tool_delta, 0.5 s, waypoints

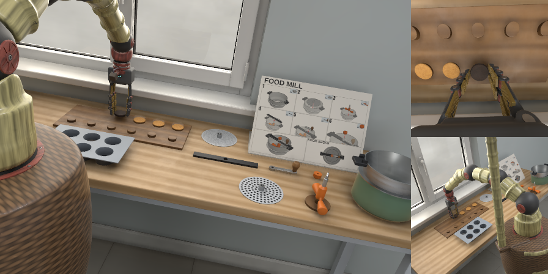R -265 623 1328, 0 100 -1, -99 0 13, 48. Base. Camera 668, 6 47 88, 99 -13 0

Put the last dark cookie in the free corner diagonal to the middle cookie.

R591485466500500500498 B500500500
